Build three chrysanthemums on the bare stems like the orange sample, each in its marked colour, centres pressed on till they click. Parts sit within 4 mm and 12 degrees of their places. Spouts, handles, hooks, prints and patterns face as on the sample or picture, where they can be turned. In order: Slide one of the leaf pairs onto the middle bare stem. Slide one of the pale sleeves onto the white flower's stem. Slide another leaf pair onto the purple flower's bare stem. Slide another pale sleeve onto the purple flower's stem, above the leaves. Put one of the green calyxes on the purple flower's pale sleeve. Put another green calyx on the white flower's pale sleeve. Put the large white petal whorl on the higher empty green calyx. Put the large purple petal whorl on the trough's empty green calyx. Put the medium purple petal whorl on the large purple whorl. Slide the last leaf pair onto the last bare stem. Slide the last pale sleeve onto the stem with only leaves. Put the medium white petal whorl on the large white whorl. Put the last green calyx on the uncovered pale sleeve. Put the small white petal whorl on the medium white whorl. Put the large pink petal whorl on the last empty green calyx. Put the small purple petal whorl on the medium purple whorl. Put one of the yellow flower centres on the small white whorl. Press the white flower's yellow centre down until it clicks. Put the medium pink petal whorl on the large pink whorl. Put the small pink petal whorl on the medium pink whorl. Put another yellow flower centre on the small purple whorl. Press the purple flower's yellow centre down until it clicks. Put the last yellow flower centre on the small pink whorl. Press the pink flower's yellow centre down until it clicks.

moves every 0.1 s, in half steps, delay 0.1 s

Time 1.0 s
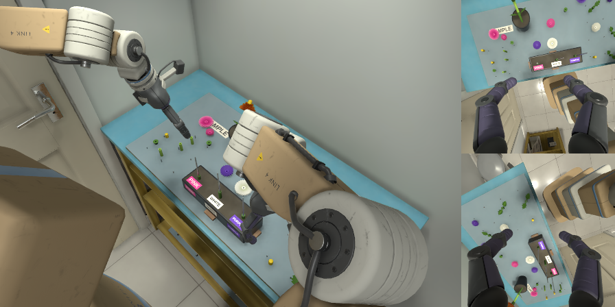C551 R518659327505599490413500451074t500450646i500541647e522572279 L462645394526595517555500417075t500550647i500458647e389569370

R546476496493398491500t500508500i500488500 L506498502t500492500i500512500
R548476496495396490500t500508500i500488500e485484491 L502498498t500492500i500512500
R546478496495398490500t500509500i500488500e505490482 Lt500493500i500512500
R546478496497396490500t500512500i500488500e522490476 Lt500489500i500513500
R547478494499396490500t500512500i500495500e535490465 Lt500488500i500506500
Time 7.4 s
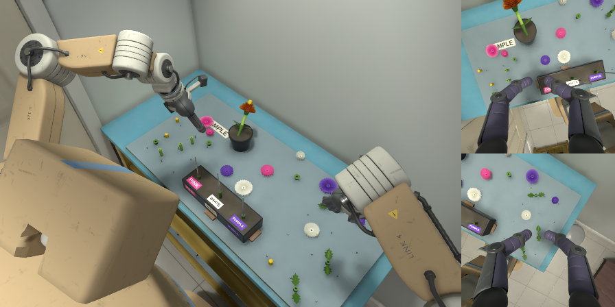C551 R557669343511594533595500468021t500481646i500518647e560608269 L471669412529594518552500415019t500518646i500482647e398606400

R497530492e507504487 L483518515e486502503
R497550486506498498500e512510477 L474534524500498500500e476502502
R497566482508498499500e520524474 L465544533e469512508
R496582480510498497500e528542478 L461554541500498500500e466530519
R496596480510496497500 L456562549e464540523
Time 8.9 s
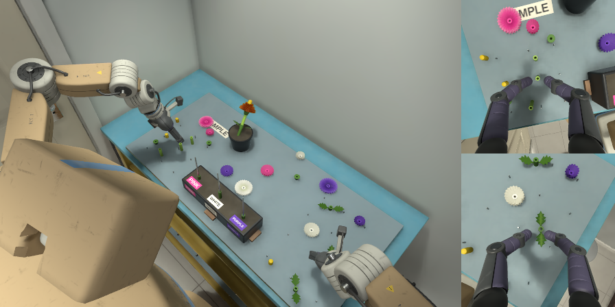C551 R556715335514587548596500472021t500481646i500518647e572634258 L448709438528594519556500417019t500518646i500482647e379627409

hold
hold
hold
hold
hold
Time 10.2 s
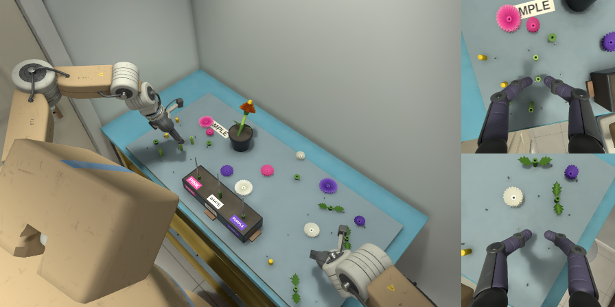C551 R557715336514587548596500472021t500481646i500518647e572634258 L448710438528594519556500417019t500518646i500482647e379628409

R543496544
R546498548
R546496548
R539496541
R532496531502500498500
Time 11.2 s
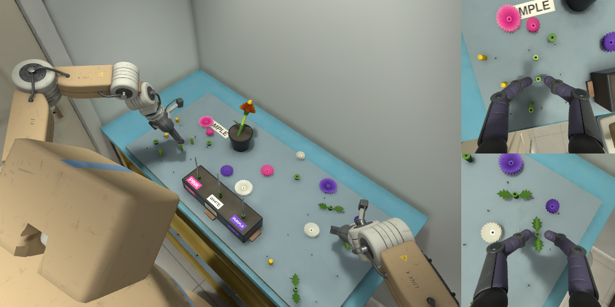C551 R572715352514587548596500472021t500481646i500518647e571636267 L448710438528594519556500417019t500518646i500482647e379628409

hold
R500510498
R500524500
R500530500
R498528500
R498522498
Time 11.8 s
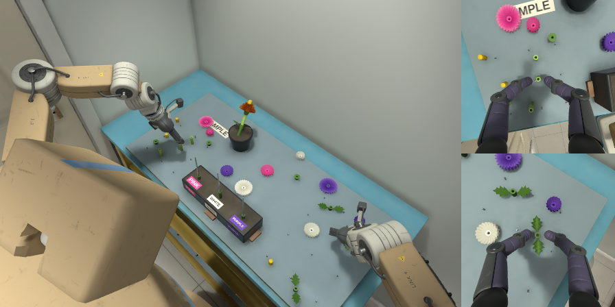C551 R573720352514587548596500472021t500481646i500518647e571639268 L448710438528594519556500417019t500518646i500482647e379628409

R498514498
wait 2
L500498498
hold
Rt500506500i500495500
hold
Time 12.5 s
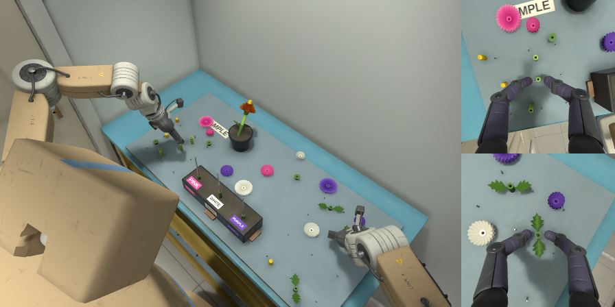C551 R572723352514586548596500472020t500481646i500518647e571640268 L448710438528594519556500417019t500518646i500482647e379628409

R500500498500498500500i500495500
Rt500507499i500495500
R502500496i500495500
Rt500506499i500495500
Rt500503498i500496498
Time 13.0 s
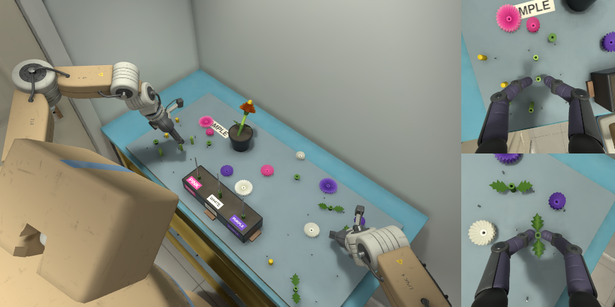C551 R572723352513586549596500473008t500487647i500512647e571640268 L448710438528594519556500417019t500518646i500482647e379628409

Rt500506497i500492496
R500498498t500506497i500492496
R500484498t500507498
R496466498500498500500
R475450506500490500500t500505498i500495498
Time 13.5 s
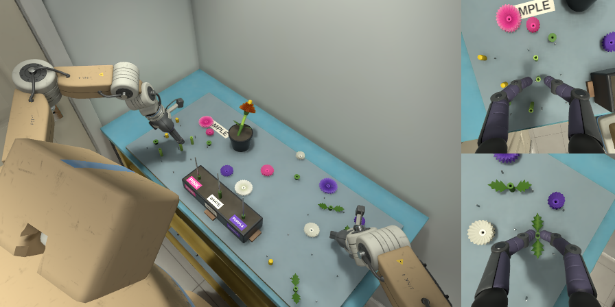C551 R572721352513587548596500473005t500488646i500510646e571639267 L449710438528594519556500417019t500518646i500482647e379628409

R451442514500482500500t500504499i500496499
R430440520500476500500
R418440525500474500500t500503499i500495498e483458533
R409444529500472500500e481462539
R409446529500470500500e476466544
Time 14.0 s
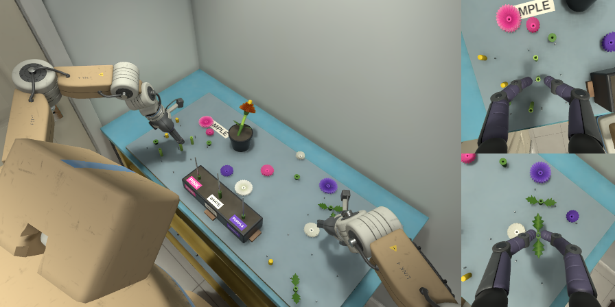C551 R559708357506586550599500489006t500489646i500511647e569631271 L449710438528594519556500417019t500518646i500482647e379628409

R405446530500470500500
R405446530500470500500
R405448528500470502500
R407450529500470502500
R405450530500470500500
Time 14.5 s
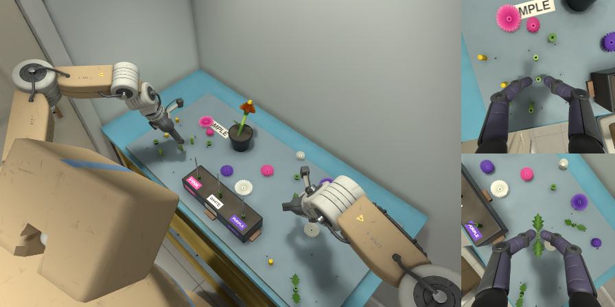C551 R533694365491587549598500518006t500488646i500511646e561621284 L448710438528594519556500417019t500518646i500482647e379628409

R405454530500472500500
R403454530500472502500
R405456528500472502500
R407456529502470500500
R407458531502472500500 L500496496
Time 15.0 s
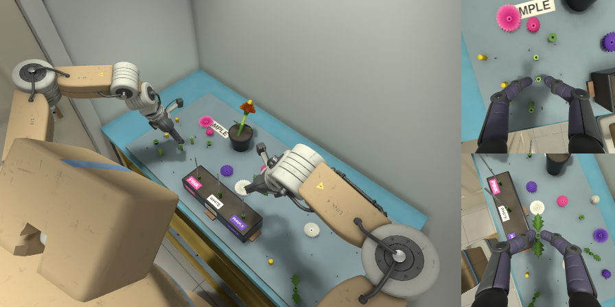C551 R508683374479587545591500542006t500488646i500511646e548614296 L448710438528594519556500417019t500518646i500482647e379628409

R411464529500474500500
R422472524500476500500
R434482519502480502500
R451490514502486502500
R473502506
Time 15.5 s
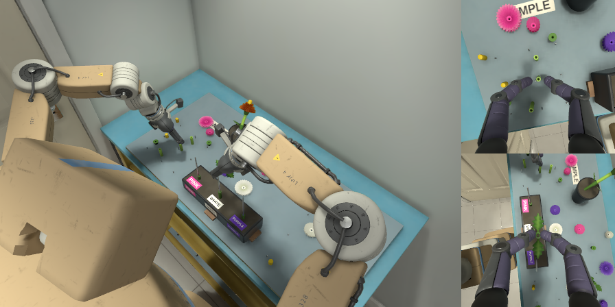C551 R487676381470587540580500560006t500488646i500511646e536611305 L448710438528594519556500417019t500518646i500482647e379628409

R490508501502496500500
hold
hold
hold
hold
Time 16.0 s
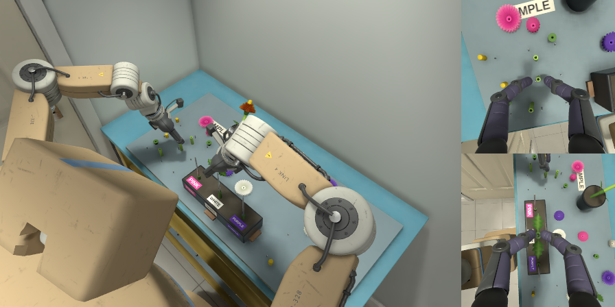C551 R485678382469586540578500562006t500488646i500511646e535612306 L448710438528594519556500417019t500518646i500482647e379628409

hold
hold
R502498494
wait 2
R500498496
hold
L500500496
R500502496500494500500 L500516496
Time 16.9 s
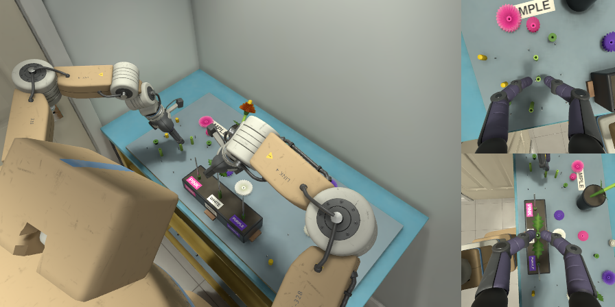C551 R485678381469586540578500562006t500488646i500511646e535612305 L448710438528594519556500417019t500518646i500482647e379628409

R498508496500490500500 L498536496
R498512496500490500500 L498546498
R500514496 L498544498
R500518496 L500530496
R500526496 L500518496
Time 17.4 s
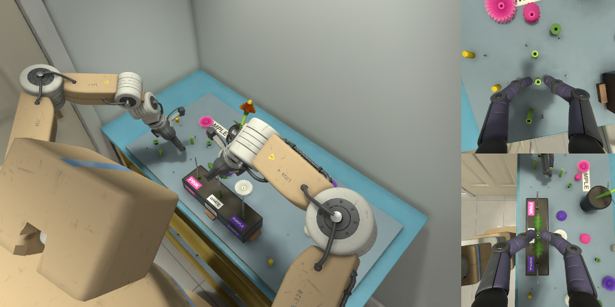C551 R485681381466586537574500567006t500488646i500511646e536614306 L448720438528594519556500417019t500518646i500482647e380632410

R500544496 L500508496
R500562496
R500574496
R500574496
R500554496
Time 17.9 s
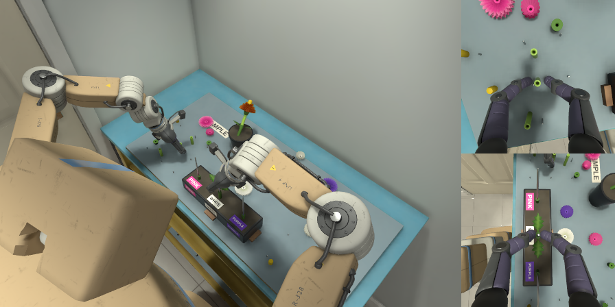C551 R485698381466587537574500567006t500488646i500511646e538624309 L448722438528594519556500417019t500518646i500482647e381634410

R500532496
R500514496
hold
L500496498
hold
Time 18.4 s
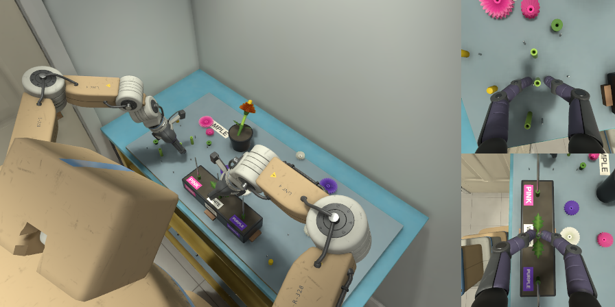C551 R485703381466586537574500567006t500488646i500511646e538627310 L448722438528594519556500417019t500518646i500482647e380634410

Ri500497499 Lt500495500i500505500
Rt500501500i500499500 L500496498500498500500
R500496498500498500500t500499500i500501500 L500496496500496498500t500495500i500506500
Rt500497500i500503500 Lt500495500i500506500
R500496498t500495500i500505500 Lt500495500i500506500
R500482496t500492500i500508500 Lt500495500i500501499
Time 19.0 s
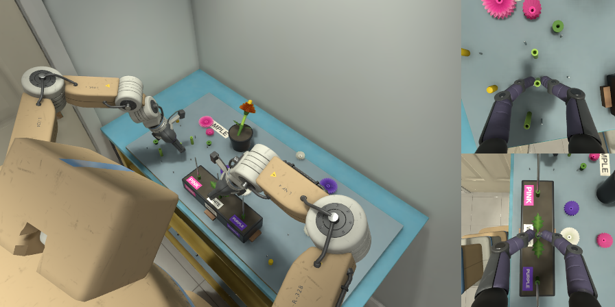C551 R485702381466586537574500567012t500485647i500514647e538627310 L448722438529594520557500418006t500511646i500488648e380634410

R500464496500502500500t500494500i500505500 Lt500498499i500506497
R503440492496510498500t500497499 Lt500496497i500511495
R507422487494520496500 L498494498t500498498i500509497
R519414467493526493500 L498482498i500507498
R532420448493530493500 L500466496
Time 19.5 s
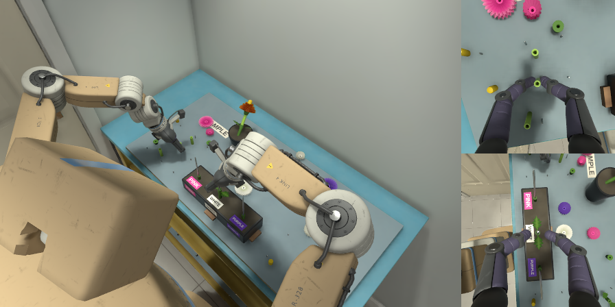C551 R487687379473588538581500558022t500480646i500519647e537616307 L448721438529594519557500418005t500511646i500489647e380633410

R548442430490532495500 L505444490500504500500
R559470419488532495500 L510428481500508502500
R563496413488530495500 L521418468500510502500
R563514413488530495500 L528418454500512500500
R563528413488532497500 L535420441500512500500
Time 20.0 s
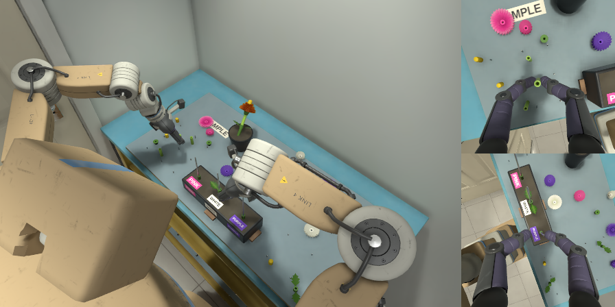C551 R501681359487592536594500533022t500480646i500519647e546609294 L452703432530594518551500414005t500511646i500489647e380625408

R561536415488532497500 L540428433500512500500t500496498i500507497
R559542419488532497500e535510463 L544436429500512502500t500495498
R559546421488532497500e533512465 L544440427498514502500
R559552421486532499500e535520465 L544442423498514500500t500496499i500506498
R557556422486530499500e535528469 L547446422500512500500i500505498
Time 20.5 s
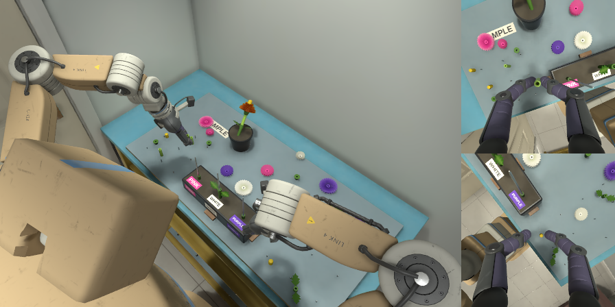C551 R517693338498596529600500505022t500480646i500519647e556612283 L463687414532594514541500409005t500511646i500490647e388615405

R554556428488530501500e533532469 L549452422500512500500
R552558430490530501500 L551454420500514500500
R547558436490530501500 L551458418498514500500e554462472
R539554445490526499500 L549464418498512500500
R527546460492520499500 L544470423500510500500
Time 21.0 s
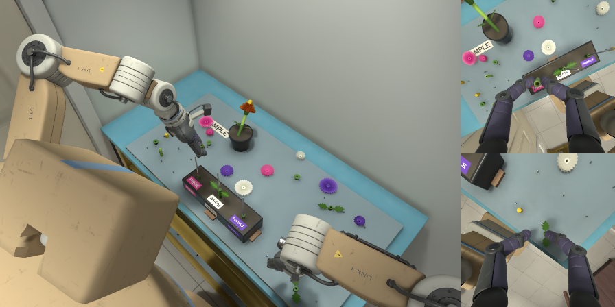C551 R530708322504598519598500479022t500480646i500519647e565621275 L476677394532594511531500405005t500511646i500489647e401605399

R518538473494514500500 L540476431500510500500
R509528485496508500500 L530490446498508500500
R502516494500504500500 L523500460498508500500
R498506500 L512508477
R496500500500500500500 L503508490500502498500
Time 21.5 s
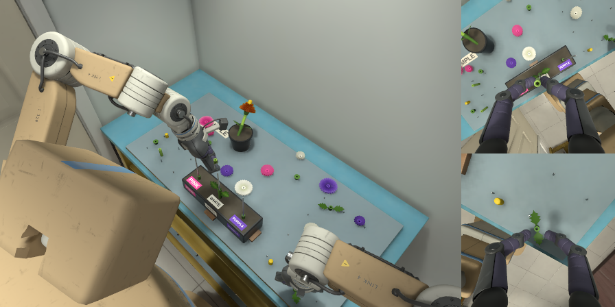C551 R533715318505598517596500472022t500480646i500519647e567626274 L484675381533594508524500403005t500511646i500489647e411602394

L498506498
hold
hold
hold
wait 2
R496498502 L496498500
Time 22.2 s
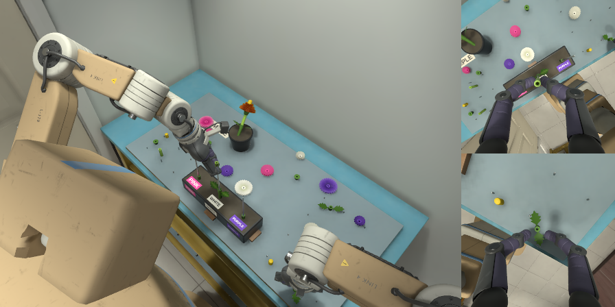C551 R533715318505599517596500472022t500480646i500519647e566626275 L484676381533594508524500403005t500511646i500489647e411603395

hold
L496498500
hold
hold
R498510500i500499500 L498504500
R498522500t500503499i500494498 L496512500
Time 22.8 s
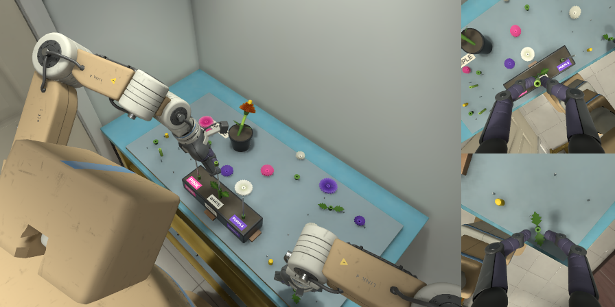C551 R533716318505599517596500472022t500480646i500519647e566627275 L484676382533594508524500403005t500511646i500489647e411603395

R498530500t500499500i500499500 L496514500
R498528500t500501500i500501500 L498512500
R498520500t500500501 L498512498
R498512498 L498516498
L496522498
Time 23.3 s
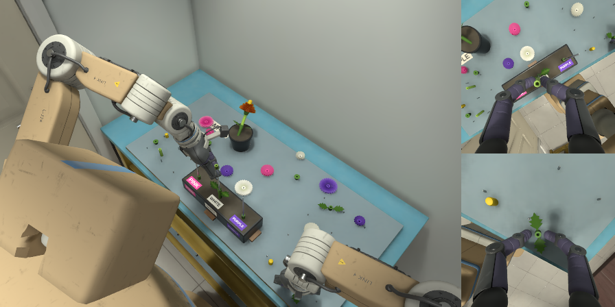C551 R533723319505599516596500472020t500481646i500518646e567632277 L484681382533594508524500403005t500511646i500489647e411605396

L496528500
L498538500
L498548500
L496554500
L496550500
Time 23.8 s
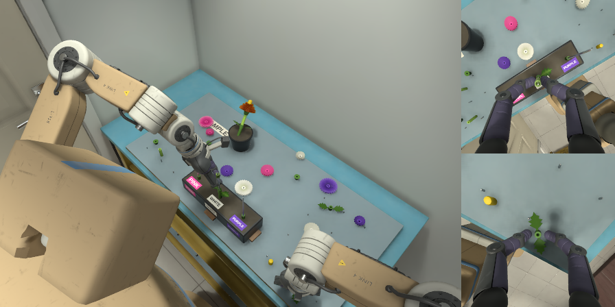C551 R533723319505599517596500472021t500481646i500518646e567632277 L484692382533594508524500403005t500511646i500490647e414611399

L498538498
L498524498
L496512500
hold
hold
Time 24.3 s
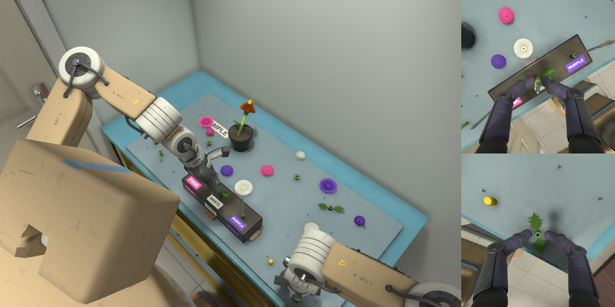C551 R533723319505599517596500472021t500481646i500518646e567632277 L484698382533594508524500403005t500511646i500489647e416615401

hold
R498498500500498500500t500505500i500496500 Lt500498499i500502499
L498496498500498500500t500501500i500501500
Rt500505500i500496500 Lt500502500i500498500
Rt500505500i500495500 L498494498t500504500i500496500
Rt500505500 L498482500t500507500i500493500e498486494
Rt500505500i500495500 L498466500t500505500i500494500
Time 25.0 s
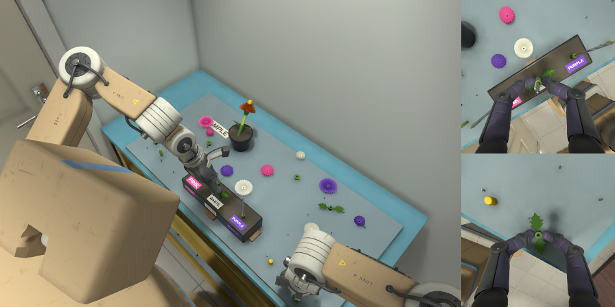C551 R533723319504599517596500473009t500488646i500513647e567632277 L484697382533594508525500403011t500514646i500487647e416614400

Rt500503499i500497499 L498444498500498500500
R498496498t500505497i500492496 L498424498500496500500i500499500
R498484498i500491496 L498406504500494500500
R496468502500498500500t500507497i500490496 L495398508500492500500
R487450513500488500500i500491497 L491396515500492500500
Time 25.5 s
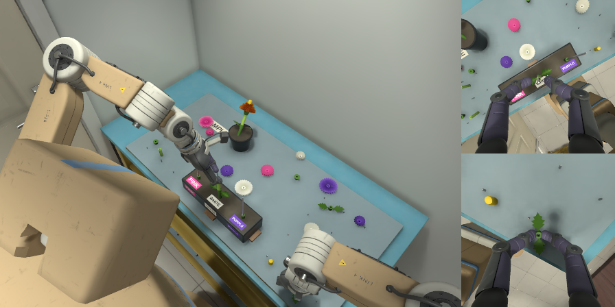C551 R533721319504599517596500473006t500489646i500512646e567630276 L483680382533594509528500404020t500518646i500482647e411603395

R480438526500480500500 L486400525500492500500e469448467
R469428542500472500500t500506498 L478412544500490500500e460452469
R462426553500468500500e467446529 L471432564500490500500e461470481
R457428559500466500500 L463466579500492500500
R457430563500466500500 L461500589500492500500
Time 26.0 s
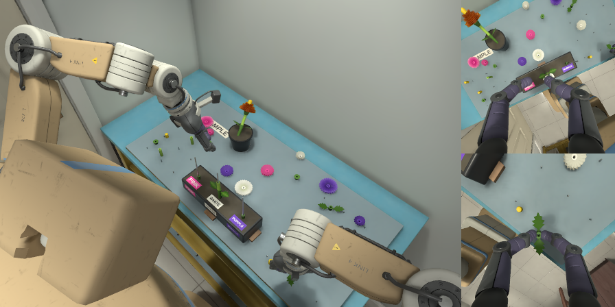C551 R526705328501599517600500494005t500490646i500512646e560617282 L479658393532594512536499407020t500518646i500482647e400594391

R455432565500466500500 L460530591502490500500
R453434564500466500500 L463546585502490500500
R453436562502466500500 L466558577502492500500
R453438562502466500500 L468562570502492500500
R452442566502466500500e431456536 L470568568502490500500
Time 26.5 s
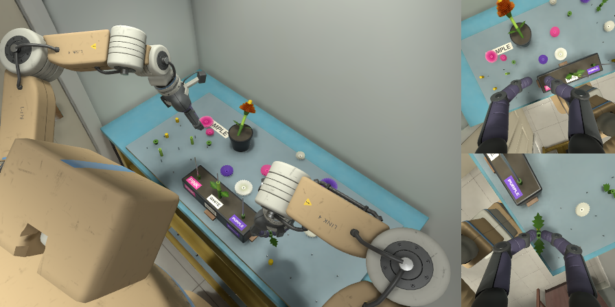C551 R514688345496599517597500525005t500490646i500512646e548608292 L469669416531594514543499410020t500518646i500482647e393603399

R452446566500466500500e423458536 L471570566502490500500
R457456565500470500500e427474538 L471574562502492500500
R459470557502474500500 L473576560502492500500
R468492544502478500500 L475578558500490500500
R480512528502482500500 L477578554500490500500
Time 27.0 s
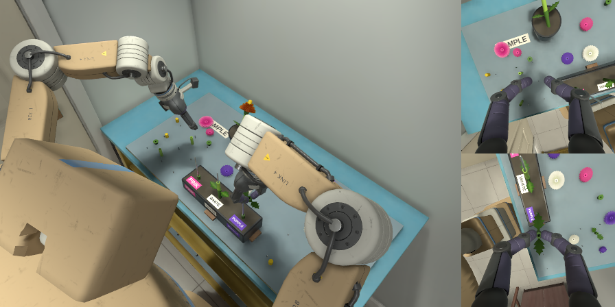C551 R503678362492599515586500550005t500490646i500512646e530602301 L462689433529594517550500413020t500518646i500482647e390615405

R491518513502490500500 L478574548502492498500
R498514502 L483566539502492498500
R498506496 L486552527
L491542515502496500500
L495528508
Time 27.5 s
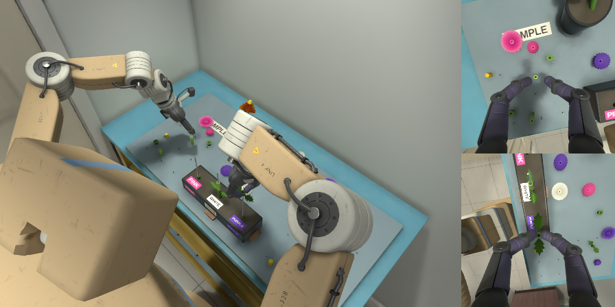C551 R501681365491598515583500556005t500490646i500512646e529604303 L457706444529594518555499417020t500518646i500482647e389625409

L500516500
hold
L500498496
hold
hold
hold
